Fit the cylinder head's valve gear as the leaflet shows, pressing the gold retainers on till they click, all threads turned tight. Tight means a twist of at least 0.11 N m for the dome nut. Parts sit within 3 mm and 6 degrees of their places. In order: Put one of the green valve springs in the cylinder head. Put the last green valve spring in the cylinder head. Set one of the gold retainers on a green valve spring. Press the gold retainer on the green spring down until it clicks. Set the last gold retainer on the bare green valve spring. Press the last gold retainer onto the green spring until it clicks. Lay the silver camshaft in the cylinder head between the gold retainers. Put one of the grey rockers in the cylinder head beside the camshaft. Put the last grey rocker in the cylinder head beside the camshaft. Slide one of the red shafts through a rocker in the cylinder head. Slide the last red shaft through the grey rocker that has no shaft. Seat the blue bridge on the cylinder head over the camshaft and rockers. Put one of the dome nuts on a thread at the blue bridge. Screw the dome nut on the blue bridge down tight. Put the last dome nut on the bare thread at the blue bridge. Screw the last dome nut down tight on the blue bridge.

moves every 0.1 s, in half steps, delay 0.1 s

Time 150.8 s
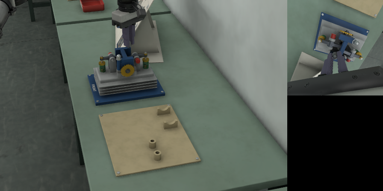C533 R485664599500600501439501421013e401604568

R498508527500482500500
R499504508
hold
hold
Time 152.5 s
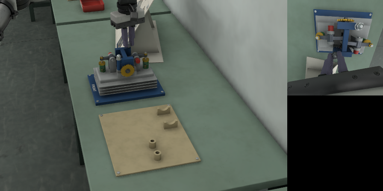C533 R485667603501600501410501457013e401608569

R500502500502616500500
R500502500502616500500
R500502500502618502500
R502500500502616502500
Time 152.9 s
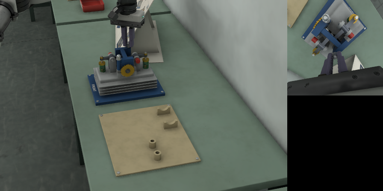C533 R485668603501600501413500550013e401610569

R502500500500616500500
R502500500500616500500
R502500500502616500500
R502500500500616500500
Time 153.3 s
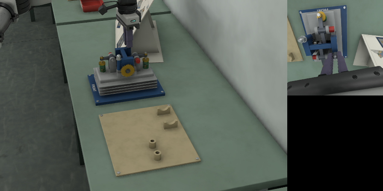C533 R485668603501600502471499596013e401612569

R502500500500618500500
R502500500502618500500
R502500500502616500500
R502500500502616500500
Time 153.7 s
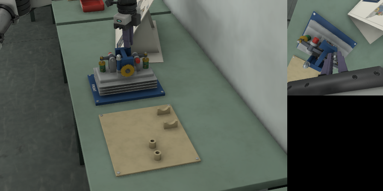C533 R485668603501600502563498578013e400614570

R502500500502616500500
R502500500502616500500
R502500500502616500500
R502500500502616500500
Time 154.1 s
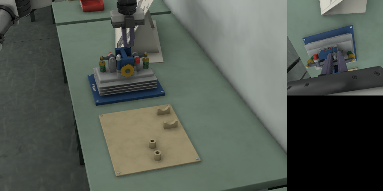C533 R485668603501600501599499514013e400615570

R502500500502616500500
R500500498502616500500
R500500500502608500510
R500498500500570500508
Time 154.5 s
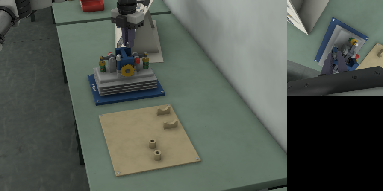C533 R485668603501600501576500434013e400616570

hold
hold
hold
hold
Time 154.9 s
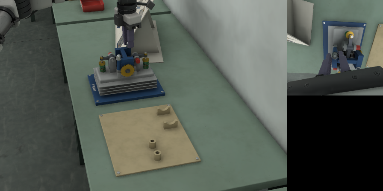C533 R485668603501600501552500415024e400616570

R500502500
hold
hold
hold
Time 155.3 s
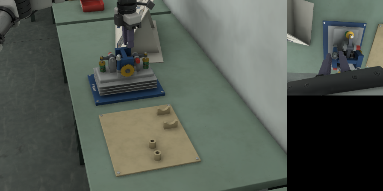C533 R485668603501600501552500415021e400616570

R500500500500452500500e500502500
R500500500500404500500
R500500500500384500500
R500498500500382500500
